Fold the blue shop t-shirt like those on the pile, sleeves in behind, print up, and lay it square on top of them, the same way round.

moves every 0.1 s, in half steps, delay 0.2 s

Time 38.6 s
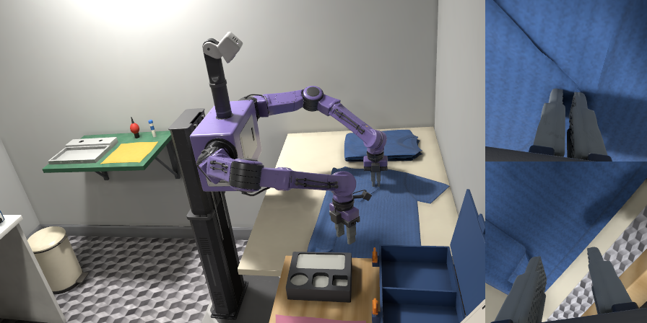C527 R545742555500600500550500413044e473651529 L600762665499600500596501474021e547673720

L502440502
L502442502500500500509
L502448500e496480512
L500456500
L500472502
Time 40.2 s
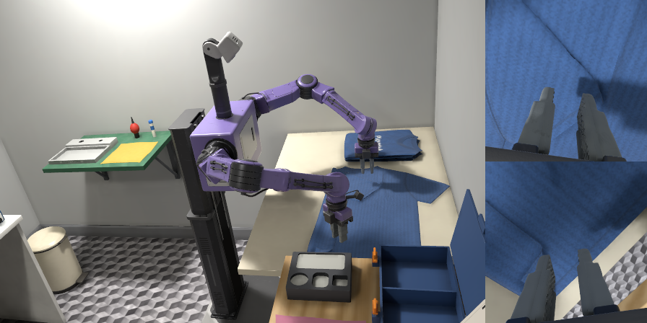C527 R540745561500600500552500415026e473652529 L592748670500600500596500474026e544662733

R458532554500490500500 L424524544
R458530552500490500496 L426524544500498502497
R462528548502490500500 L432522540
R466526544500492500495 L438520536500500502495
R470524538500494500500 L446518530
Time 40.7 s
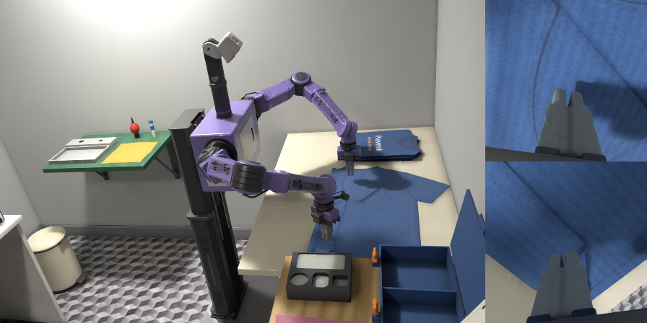C527 R530753574500600500559500419004e475653529 L574754681501600500597499474004e537662747

R476520532500494500500 L454516526e478512532
R484516520 L472514516
R494516508 L486516508
R498518502 L498518502
R500520498 L500520500
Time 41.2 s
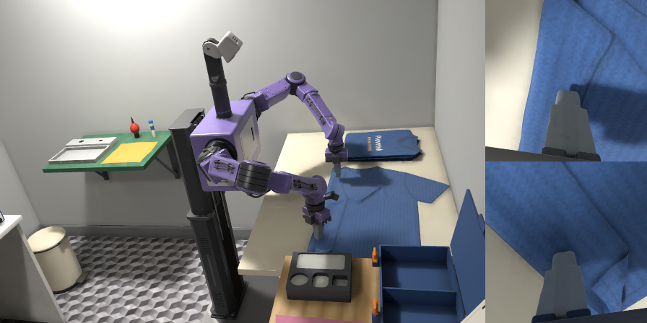C527 R524758582500600500564500423000e478655531 L563758688500600500597500474000e532664755

R500520500 L502520500
R500518500 L500518500
hold
hold
hold
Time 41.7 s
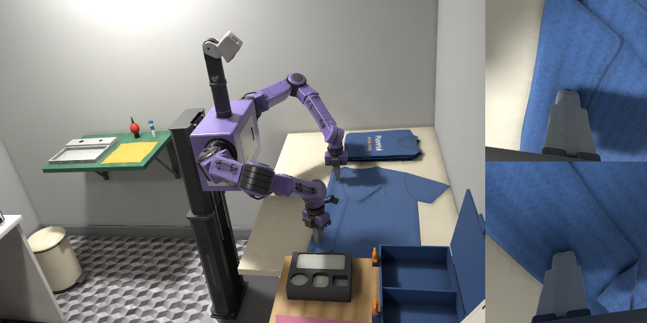C527 R524762582500600500564500423000e480657531 L562762688500600500597500474000e533665754

hold
L500502500
R500502500
L500504500
R500504500
R500504500
R500504500 L500502500
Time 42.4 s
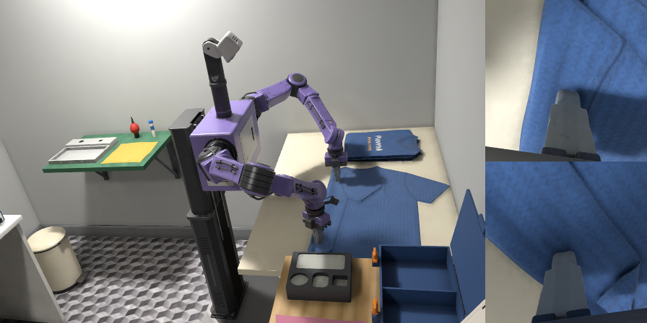C527 R524763582500600500564500423000e480657531 L562763688500600500597500474000e533665754

R498502500 L496502500
R496502500 L492502502500498500500
R492502500500498500500 L486502504
R490502500 L482502504500498500500
R488502502500498500500 L478502504500498500500
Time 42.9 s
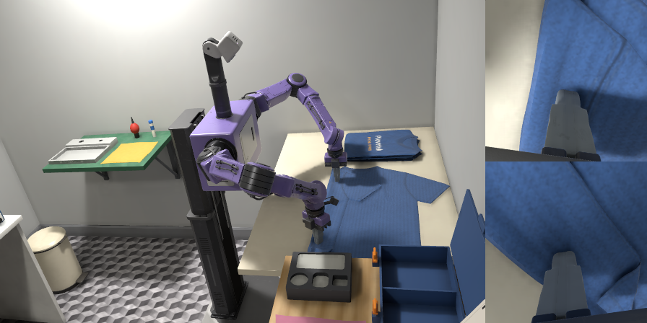C527 R524763582500600500564500423000e480657531 L562763688500600500597500474000e533665754

R486502502500498500500 L476502506500496500500
R484502502500496500500 L472502506500496500500
R484502502 L470502506500496500500
R482502502500496500500 L468502506500496500500
R482502500500496500500 L468502508500496500500
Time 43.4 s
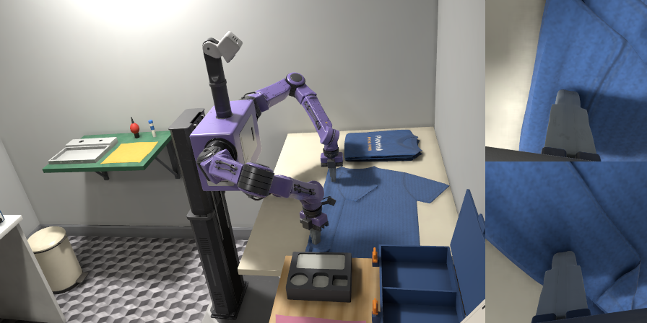C527 R521763583500600500565500424000e479657531 L557763689500600500597500476000e531665756

R482502500 L468502508500496502500
R484502502500496500500 L468502508500496502500
R484502502500496500500 L470502508
R484502502 L470502506500496500500
R484502502500496502500 L472502506
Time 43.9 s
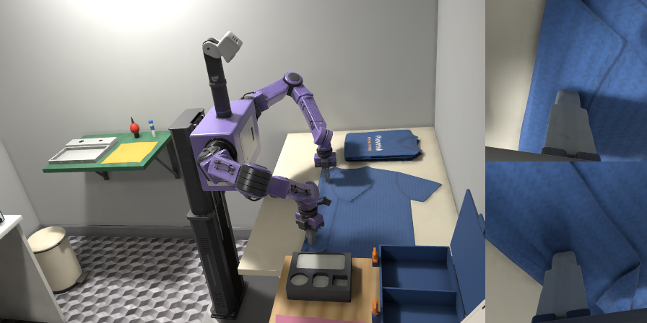C527 R518763583501600500567500426000e477657530 L550763691500600500598500479000e529665760

R486502500 L474504506502496500500
R488502500500496500500 L478504506
R488502500 L482502504500496502500
L484502504500498502500
hold
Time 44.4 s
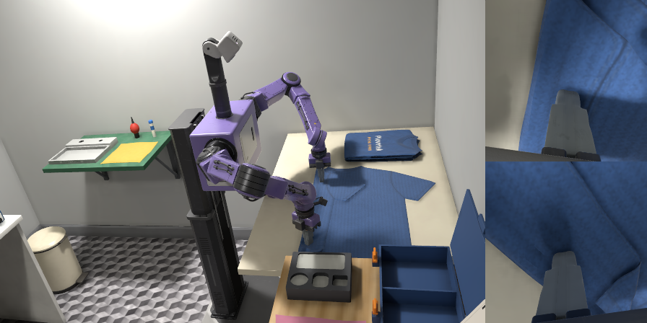C527 R515763583500600500569500428000e476657529 L545763692501600500598499481000e527666762

R498504500
hold
hold
hold
R506484500 L506484502
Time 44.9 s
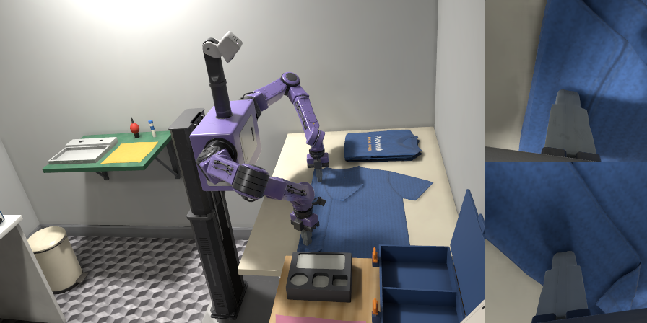C527 R514763583501600500570500428000e475657529 L543763692500600500598500482000e526666763

R514466500500500502510 L514464504500498500510
R528454500500500500507 L530454504500498500507
R540454500500500500507 L544456506500496500507
R554462498 L560462508e498492500
R566468498500502500504 L572468510500496500506
R578474498 L584474512500496500500
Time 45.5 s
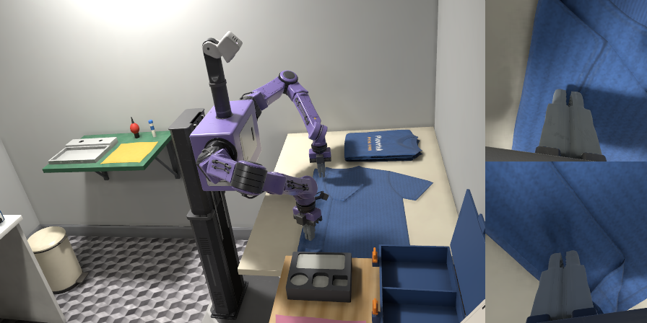C527 R517757583501600500570500428006e475653529 L547757693500600500599500484005e524663764

R586476498500502500504 L592476514500496500503
R592482498 L600482515500496500500
R596486495500502500504 L604484515500496500504
R600490495 L608488515500496498500e532498464
R602492495500502500503 L610490515500496498504e534506462
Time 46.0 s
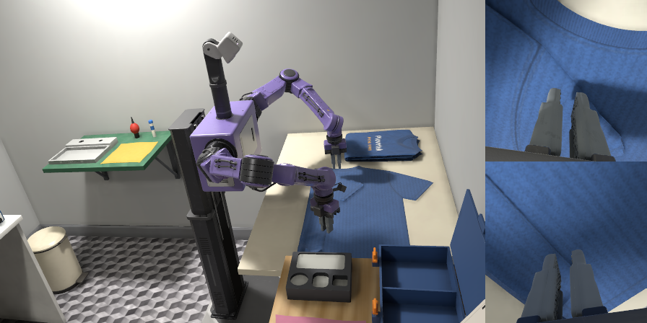C527 R535750583500600500569500428014e482652534 L566750696500600500599500486014e527661761

R600494497 L610494517500496498500
R598494497500502500504 L608496517500494500503
R596496497 L604498515
R592498496500502498503 L600496513500496498503
R584500498 L592498512500496498500
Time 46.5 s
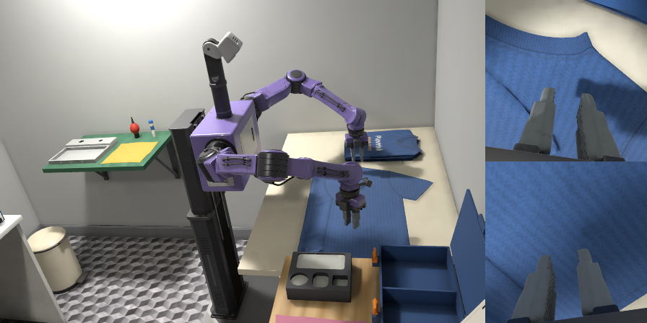C527 R557749582499600500568501427025e494654543 L591748699499600500599501490025e534661752

R574500496 L582498514500496498500
R564500498 L568500512500496498500
R554500498500502500504 L558498510500498498504
R538500498 L542500506502498498500
R526500498 L528500504
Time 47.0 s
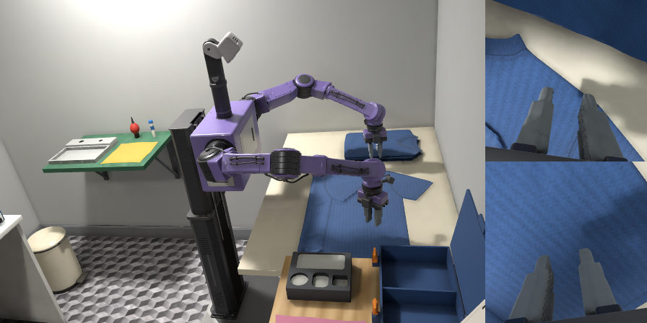C527 R575748581499600500567501426028e503660554 L609748702499600500600501493028e541664739

L514500502500498498500e506510490
Le500510502
hold
hold
hold
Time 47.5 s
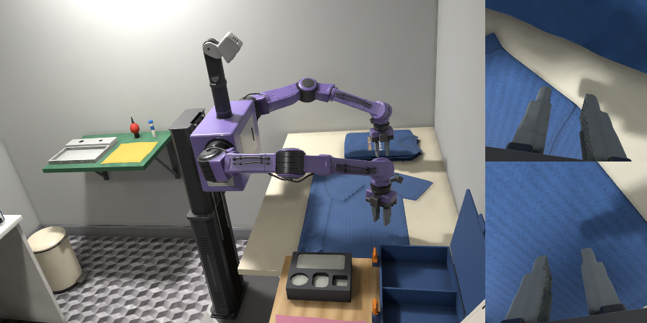C527 R582748580499600501567501426032e507663559 L617748702500600500600500494032e544667734

hold
hold
B504500495
B516500481
B532499463
R506506492 L508504492502500502500 B545498448
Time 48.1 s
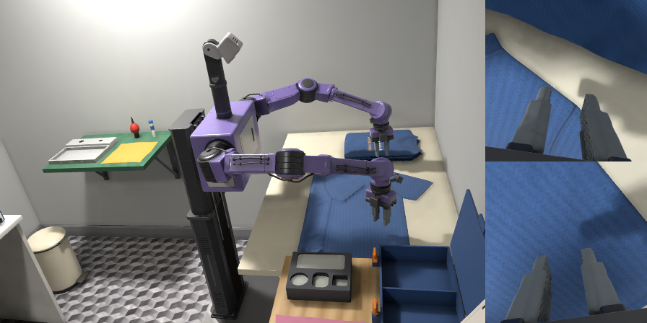C527 R582748580500600500567501425032e507663558 L617748702500600500600500494032e544668734

L510506488 B550497443
B546498448
B535499462
B519500480
R492490512 L490494512
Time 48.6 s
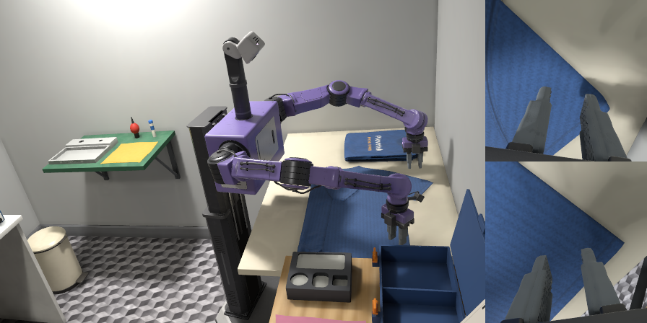C527 R587749552499600501554501416032e509663541 L641749667500600500598500479032e576668707

hold
L490494510
hold
hold
hold
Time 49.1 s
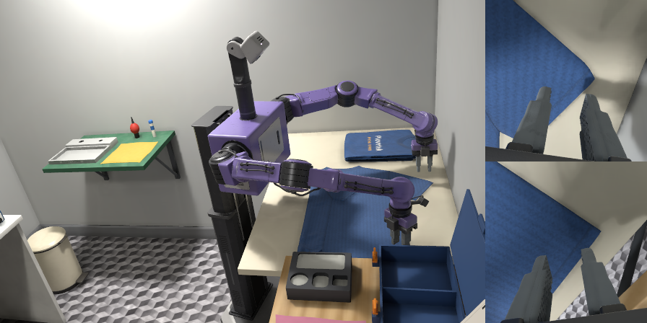C527 R587747544500600500550500413032e509663538 L647747656500600500597500474032e582667702

hold
L496494502
hold
hold
hold
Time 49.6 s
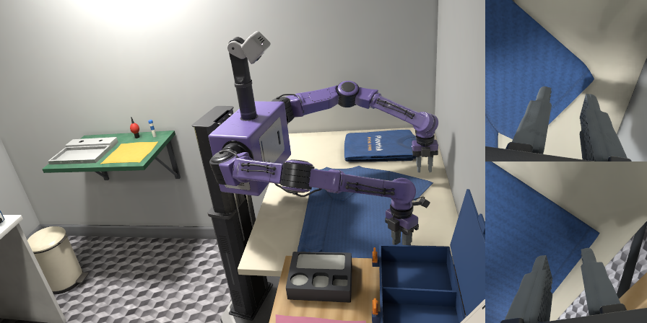C527 R587748544500600501550501413032e509663538 L647748656500600500597500474032e582668702

R502510498 L502510500
R504518496 L502518502
R508528494 L504530500
R512536490 L508538498
R514540490 L508542498
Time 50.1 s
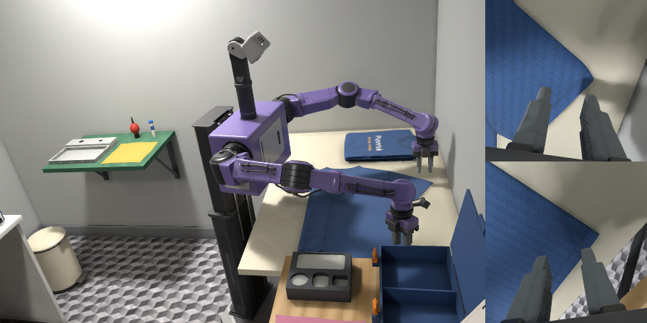C527 R588749543499600501550501413032e510665538 L648749656500600500597500474032e582668701

R512540490 L508540500
R510534492498500498500 L506536500
R508528492 L504530500
R506522494 L502524500
R504518498 L502518500
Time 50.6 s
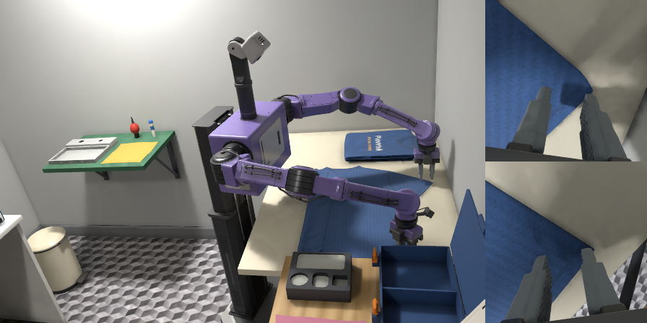C527 R590758541499600501550501413032e513672542 L649758656500600500597500474032e583674697

R502516500 L500516500
R500514500 L500514500
R498510500
L500506500
R500502500
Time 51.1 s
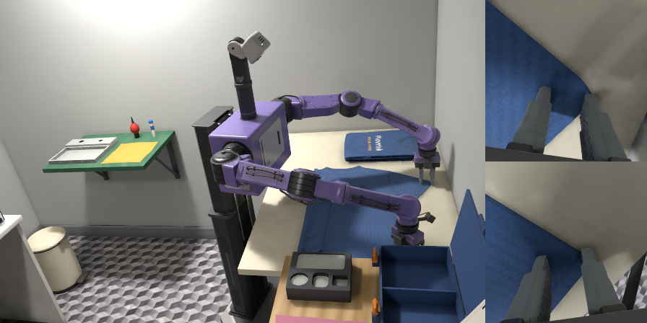C527 R591762540500600500550500413032e514675543 L650763656500600500597500474032e582676695

hold
hold
hold
R500502500 L500502500
R500504500
R500506500 L500504500
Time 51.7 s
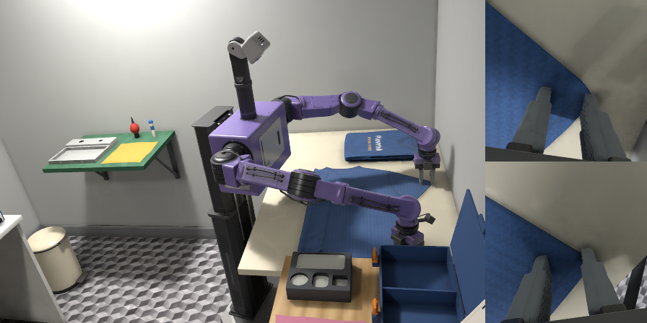C527 R591763540500600500550500413032e514676543 L650763656500600500597500474032e582677695

R500508500 L500506500
R500508500
L500506500
hold
L500508500
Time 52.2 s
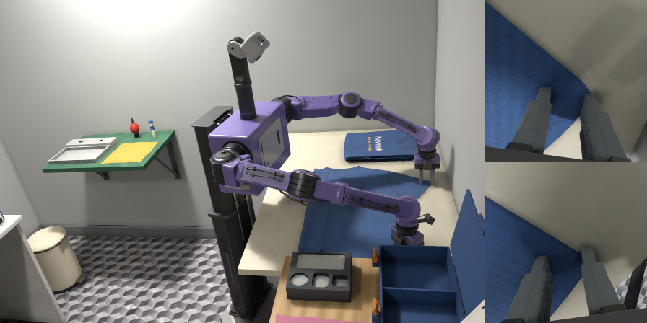C527 R591764540500600500550500413032e514676544 L650764656500600500597500474032e582677694

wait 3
R500508500500500500495 L500506500500500500496
R500506502 L498506502
R498506502500500500496 L496508502500500500495
R498508504 L496508502
R498508504500500500496 L496508502502500502496
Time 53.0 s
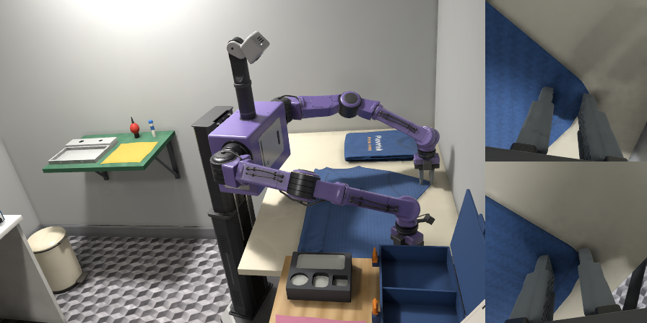C527 R591764540500600500550499413027e514676544 L650764656501600500597499474028e582677695

R496508506 L494506502
R496506504502500502496 L494508502502500502496
R496508506 L494508502
R498508504500500502495 L494508502500500500496
R496508506500500500500 L494508504
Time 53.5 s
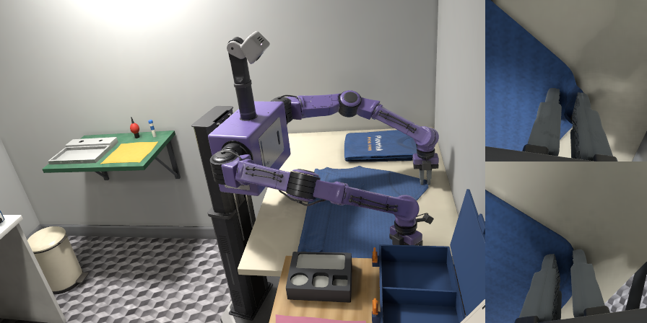C527 R590764541500600500550500413016e514675543 L648764656500600500597500474016e582676696

R496508506500500500494 L494508504500502500494
R496506506500500500494 L494508504500500502494
R498508504 L494508502
R498508506 L494508502
R496508506 L494508502
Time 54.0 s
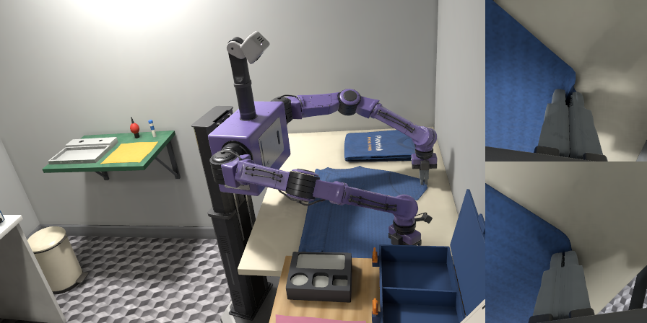C527 R590764542501600500550500413001e513675542 L647764656501600500596499474005e582675698

hold
hold
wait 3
R500498500
R500496502502500502500
R500492502
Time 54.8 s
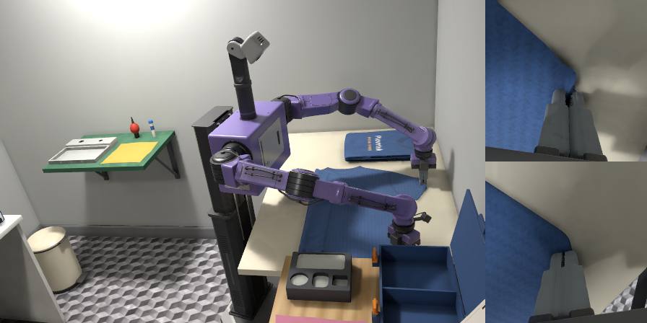C527 R589764543501600499550499413001e513674542 L647764656500600500597500474005e582675698

R502488500502502502513
R502484498
R502484498500500500522
R502484498
R502482496500500500513
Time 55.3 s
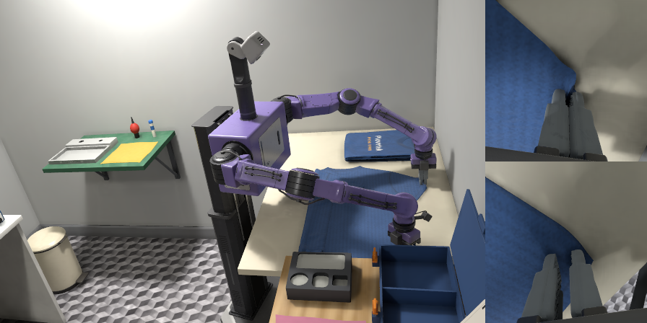C527 R589762543499600501549501413014e513673542 L647764656500600500597500474005e582675699

R502482496
R502484496
hold
hold
R502500500
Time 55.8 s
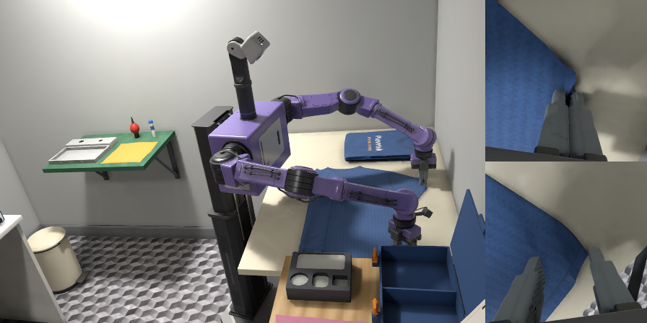C527 R590758542500600501549501413046e512671541 L647764656500600500597500474005e582675699

hold
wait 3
R496508506500500500497
R492516512
R488522516
R488522518498498500500
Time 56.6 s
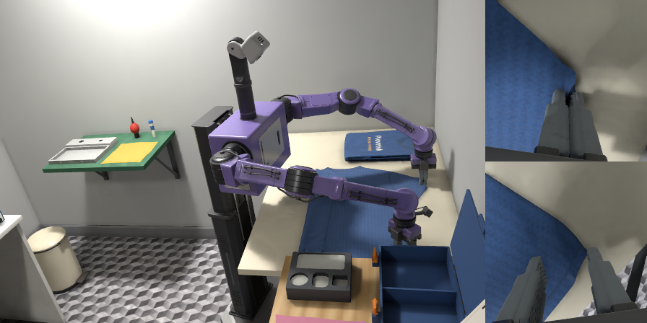C527 R589758543500600501549501413043e512671541 L647764656500600500597500474005e582675699

R494518512
R498514506
R500514502
R502512500
R502508500
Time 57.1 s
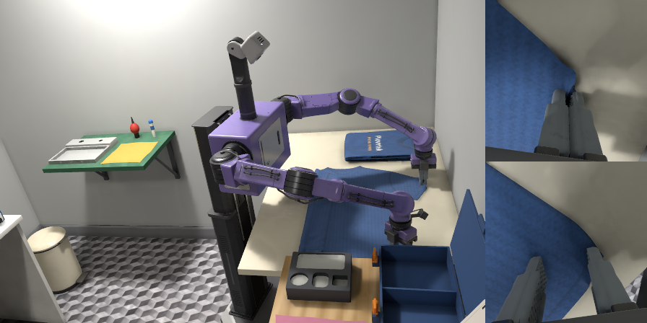C527 R587762545500600500550500413043e512671540 L647764656500600500597500474005e582675699

R502504500
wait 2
R500502500
R500504500
R500506500
R502508500
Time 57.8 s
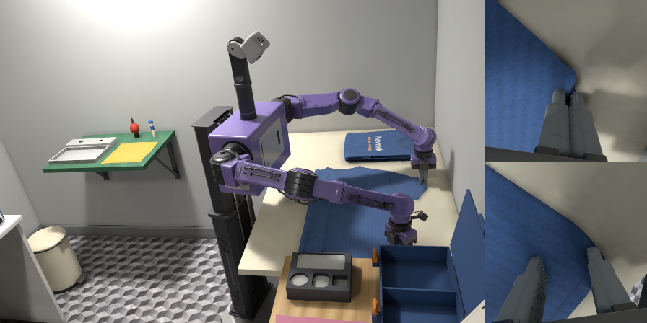C527 R587763545500600500550500413043e512673540 L647764656500600500597500474005e582675699

R502510500
hold
R500508500
hold
R500506500
hold
R500508502500500500497
